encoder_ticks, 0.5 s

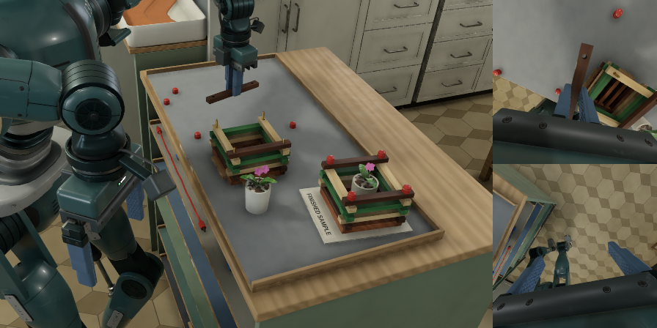R joints -14 129 20 118 -55 75 -145, 367 -311 290, 0 0 -100, 0 -100 0, 110. L joints 64 91 -68 133 -92 87 -81, 298 354 147, 0 1 -100, 84 -55 -1, 15. Torso joints 436. Base. Camera 651 -709 781, -22 76 -61, 95 31 5
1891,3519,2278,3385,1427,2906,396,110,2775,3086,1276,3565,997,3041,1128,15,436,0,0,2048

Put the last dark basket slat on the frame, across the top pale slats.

1891,3518,2278,3385,1427,2906,396,110,2770,2944,1278,3536,951,3078,1031,0,436,0,0,2048
